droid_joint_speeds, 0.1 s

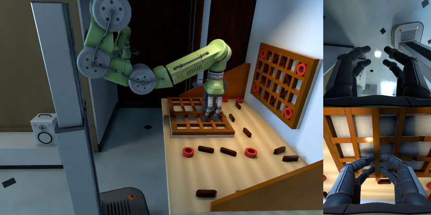R joints 5 -25 79 60 118 150 38, 458 -230 52, 0 0 -100, 25 97 0, 6, tips 19 -11 146, 18 11 146, -18 12 146, -18 -11 146. L joints 67 -42 80 79 70 -159 82, 204 481 58, 1 0 -100, -18 -98 0, 30, tips 18 23 147, 18 -23 147, -18 -23 147, -18 23 147. Torso joints 847. Base. Camera 20 -927 445, 27 86 -43, 96 -29 1

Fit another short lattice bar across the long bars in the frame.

[0.00, 0.03, -0.07, 0.03, 0.03, -0.04, 0.04, 1.00, 0.000, 0.000, 0.000, 0.000, 0.000, 0.000, 0.000, 0.000, 0.000, 0.000, 0.000, 0.000, 0.00, 0.00, 0.00, 0.00, 0.00, 0.00, 0.00, 0.76, 0.000, 0.000, 0.000, 0.000, 0.000, 0.000, 0.000, 0.000, 0.000, 0.000, 0.000, 0.000, 0.000, 0.000, 0.000, 0.00]
